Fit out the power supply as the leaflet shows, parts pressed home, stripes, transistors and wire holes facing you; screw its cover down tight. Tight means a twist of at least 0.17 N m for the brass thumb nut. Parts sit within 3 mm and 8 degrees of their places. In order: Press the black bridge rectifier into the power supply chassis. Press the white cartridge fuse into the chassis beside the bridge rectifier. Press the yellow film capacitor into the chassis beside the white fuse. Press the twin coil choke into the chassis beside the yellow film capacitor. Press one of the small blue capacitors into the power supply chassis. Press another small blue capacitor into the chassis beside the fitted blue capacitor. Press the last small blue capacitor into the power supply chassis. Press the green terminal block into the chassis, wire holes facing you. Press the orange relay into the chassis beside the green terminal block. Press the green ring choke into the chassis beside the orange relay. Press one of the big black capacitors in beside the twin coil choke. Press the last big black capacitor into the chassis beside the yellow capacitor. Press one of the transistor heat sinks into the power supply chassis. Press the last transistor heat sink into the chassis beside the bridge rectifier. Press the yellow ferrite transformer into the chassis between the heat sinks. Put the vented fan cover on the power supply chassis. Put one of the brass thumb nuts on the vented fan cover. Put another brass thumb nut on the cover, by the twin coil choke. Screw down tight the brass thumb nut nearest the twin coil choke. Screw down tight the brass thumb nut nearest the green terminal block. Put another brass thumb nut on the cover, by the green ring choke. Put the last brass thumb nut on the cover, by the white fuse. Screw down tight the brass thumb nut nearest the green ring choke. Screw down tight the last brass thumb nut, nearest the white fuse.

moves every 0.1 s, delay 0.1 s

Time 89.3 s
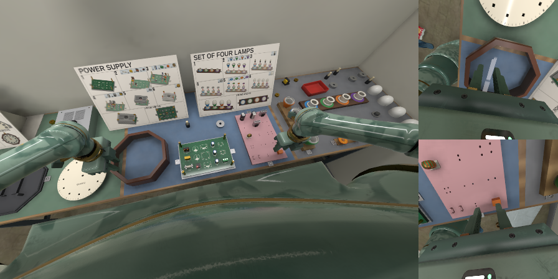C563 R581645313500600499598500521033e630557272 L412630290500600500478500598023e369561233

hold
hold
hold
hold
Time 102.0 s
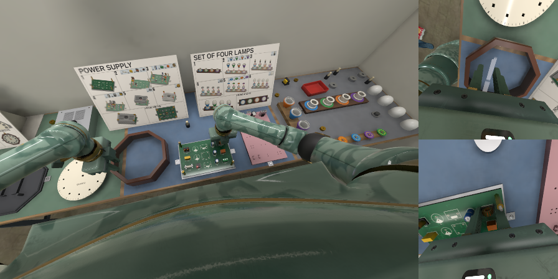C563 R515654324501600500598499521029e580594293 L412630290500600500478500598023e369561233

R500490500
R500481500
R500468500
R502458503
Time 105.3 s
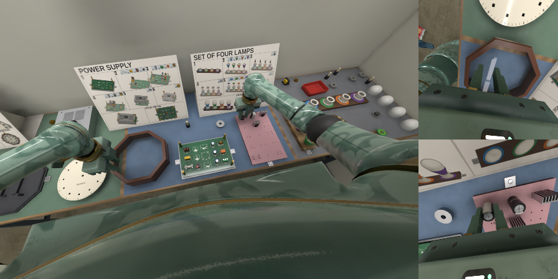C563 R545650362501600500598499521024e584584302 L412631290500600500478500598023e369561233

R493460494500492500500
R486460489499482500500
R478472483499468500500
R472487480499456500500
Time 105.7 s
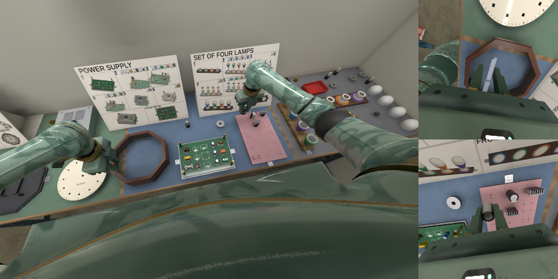C563 R542635360500600501594499533024e588580304 L412630290500600500478500598023e369561233

R467496477500451500500
R466499475500449500500
R466500474500449500500e484509499
R466500475500449500500
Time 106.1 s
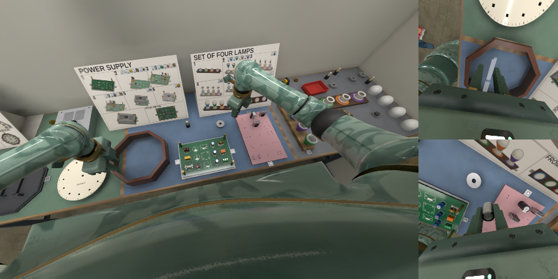C563 R530632351500600500553500585024e585581305 L412631290500600500478500598023e369561233

R465500475500449500500
R465500475500450500500
R466500475500450500500
R466500475500449500500e477508499
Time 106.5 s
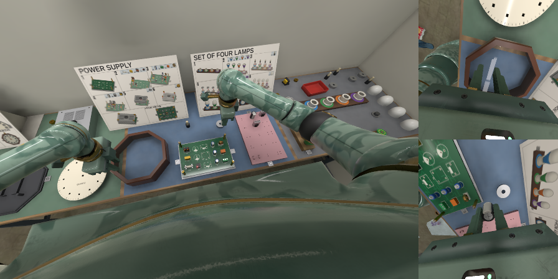C563 R515632340500600500483500599024e578584305 L412631290500600500478500598023e369561233

R466500475500449500500
R466501474500450500500
R465500475500450500500
R466500475500450500500
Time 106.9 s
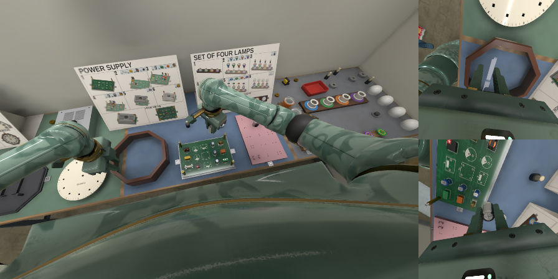C563 R501633330500600500421500562024e568587305 L412631290500600500478500598023e369561233

R467502476500449501500e473506495
R470506478500452501500e475508492
R479518484500467500500
R487529490500482500500
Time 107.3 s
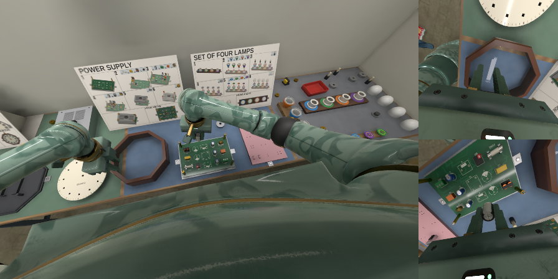C563 R487634320500600500400500495024e557589303 L412631290500600500478500598023e370561233

R495529495
R499521498501499501500
R501511500
hold
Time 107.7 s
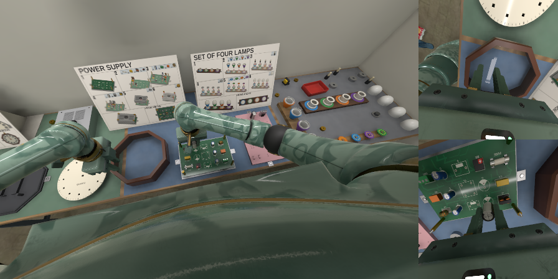C563 R484644317501600500402500479024e553592299 L412630290500600500478500598023e369561233

hold
hold
R500503500
R500507500
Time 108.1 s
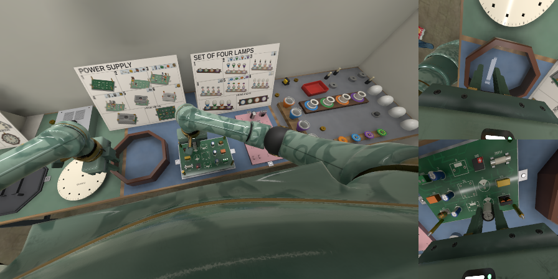C563 R484646317500600500402500479024e554593298 L412630290500600500478500598023e369561233

R500510500
R500510501
R500509500
R500507500
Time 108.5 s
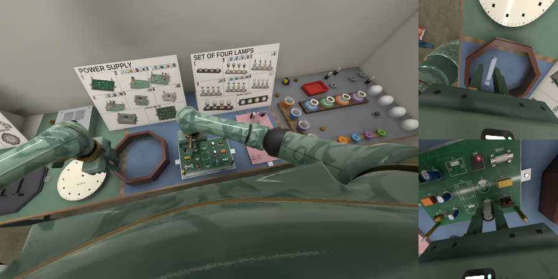C563 R484650318500600500402500479024e553594297 L412630290500600500478500598023e369561233

R501506500
R501507499
R501509499
R501511499
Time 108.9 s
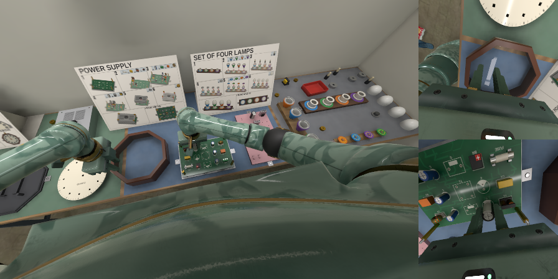C563 R484651318500600500402500479024e553594298 L412630290500600500478500598023e369561234

R501509499
R501506499
R501505499
hold
hold
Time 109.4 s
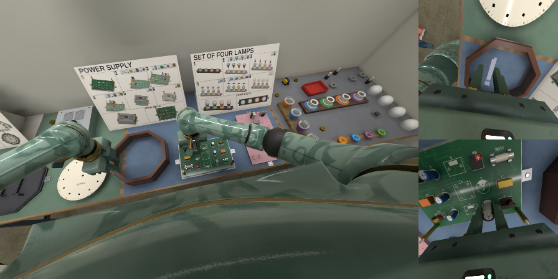C563 R484650318500600500402500479024e553594297 L412630290500600500478500598023e369561233

R501502499
R501499499
R501494499
R501488499
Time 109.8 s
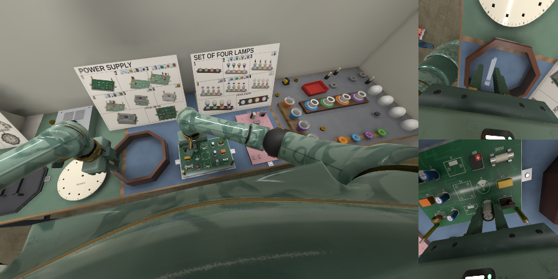C563 R484650317500600500402500479024e553594297 L412630290500600500478500598023e370561233

R500487500
R500490500
R500495500
R500498500
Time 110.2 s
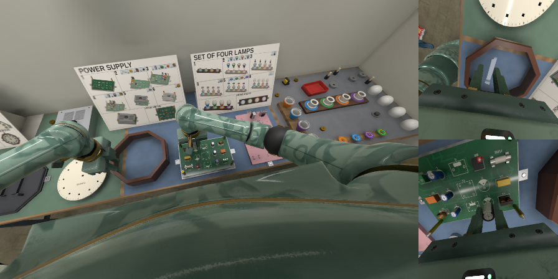C563 R484646317500600500402500479024e554593298 L412630290500600500478500598023e369561233

R500499500
hold
R500500500
R500503500
R500507499
R500509499
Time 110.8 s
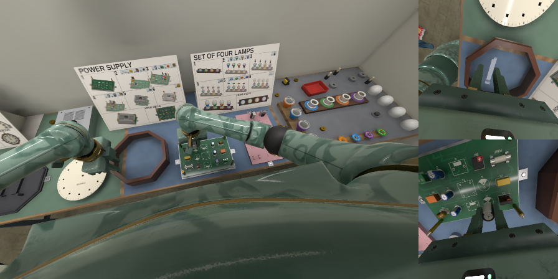C563 R484646318500600500402500479024e554593299 L412630290500600500478500598023e369561233

R501510500
R500509500
R500507499
R501506499
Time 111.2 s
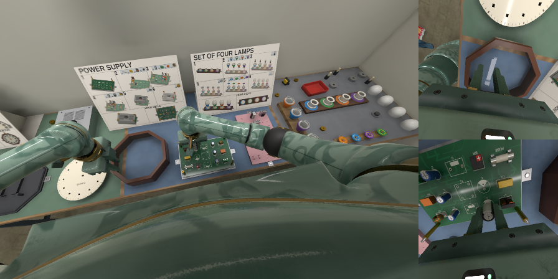C563 R484650318500600500402500479024e553594297 L412630290500600500478500598023e369561233

R501507499
R501509499
R501511499
hold
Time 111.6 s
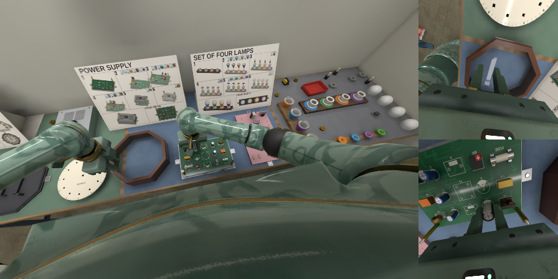C563 R484651318500600501402500479024e553594298 L412630290500600500478500598023e369561234

hold
R501508499
R501506499e500504495
R501505499
hold
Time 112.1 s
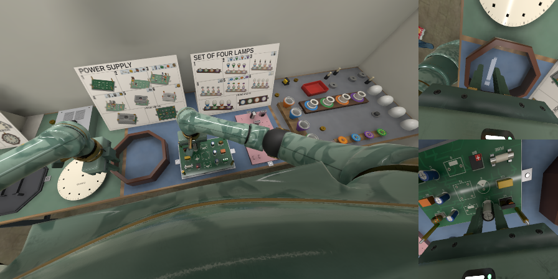C563 R484650318500600500402500479024e553594297 L412631290500600500478500598023e369561233

hold
R501502499
R501499499
R500493499
R500488499
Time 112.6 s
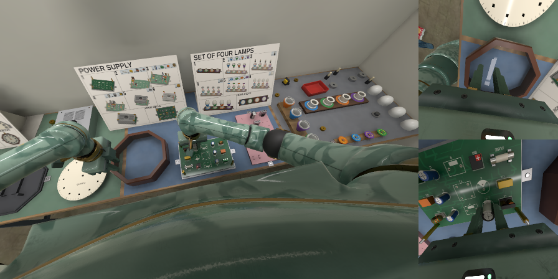C563 R484650317500600500402500479024e553594296 L412631290500600500478500598023e370561233

R500487500
R501490500
hold
R500498500
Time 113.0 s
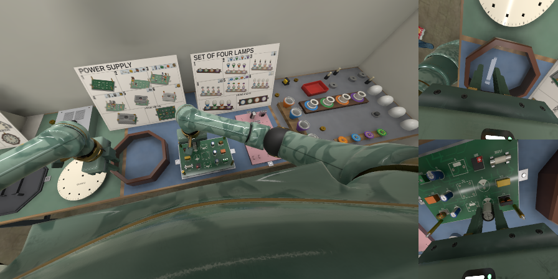C563 R484646317500600500402500479024e553593298 L412630290500600500478500598023e369561233

hold
hold
R500503500
R500507499
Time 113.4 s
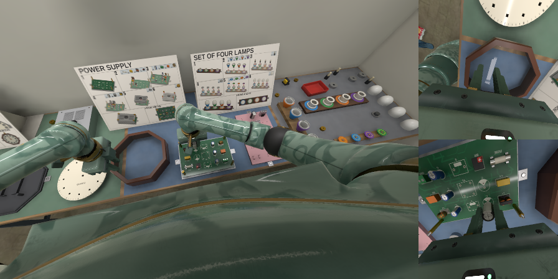C563 R484646318500600500402500479024e553593298 L412630290500600500478500598023e369561233

R500510499
R500510500
R500509500
R500507499
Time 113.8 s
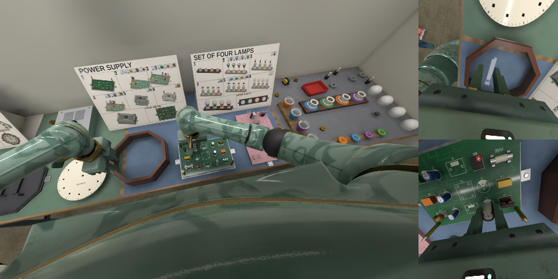C563 R484650318500600500402500479024e553594297 L412630290500600500478500598023e369561233

R500506499
R500507499
R500509499
R500511499
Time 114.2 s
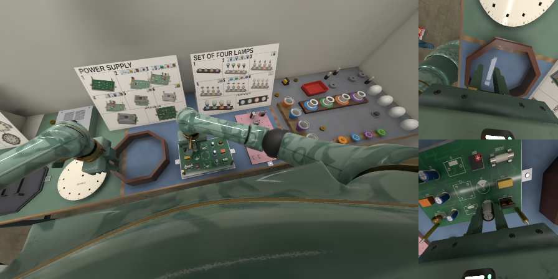C563 R483651318500600501402500479024e552594297 L412630290500600500478500598023e369561234

hold
hold
R500508499
R500506499
R500505499
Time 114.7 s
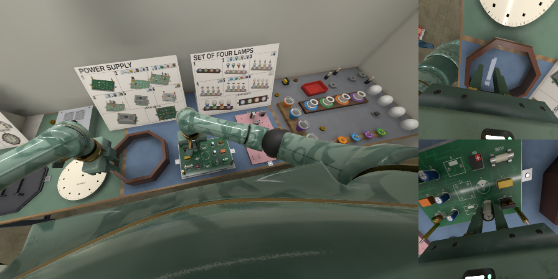C563 R484651318501600500402501479024e552594297 L412631290500600500478500598023e369561234

hold
hold
R500502499
R500499499
R500493499
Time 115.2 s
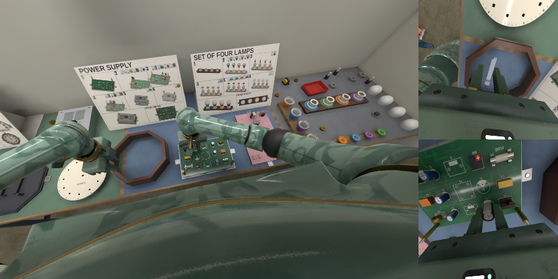C563 R484650318500600500402501479024e553594297 L412630290500600500478500598023e369561233

R500488499
R500488499
R500490500
hold
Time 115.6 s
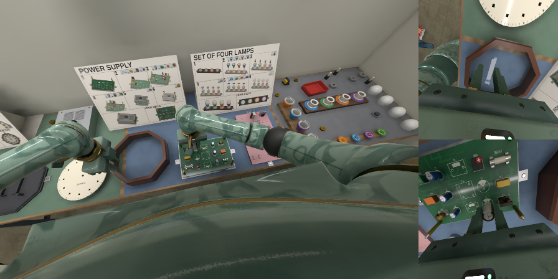C563 R484647317500600500402500479024e553593298 L412630290500600500478500598023e369561233

hold
hold
R501503499
R501506500
R501509500
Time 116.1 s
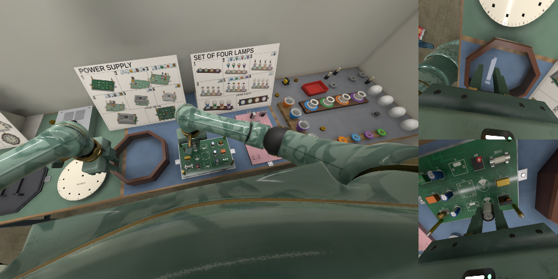C563 R484646317500600500402500479024e553593298 L412630290500600500478500598023e369561233

R501509500
R500508499
R500507499
R500506500
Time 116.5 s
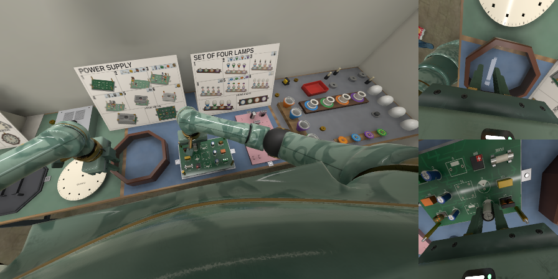C563 R484650318500600500402500479024e553594297 L412630290500600500478500598023e369561233

R501507500
R501508500
R501509500
hold
